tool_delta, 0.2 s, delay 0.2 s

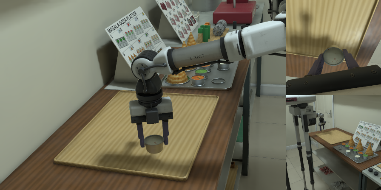R -22 550 910, 0 100 -1, 100 0 6, 54. Base. Camera 631, -4 41 91, 100 10 0

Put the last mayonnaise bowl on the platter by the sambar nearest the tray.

R569523499501500500498 B500500500
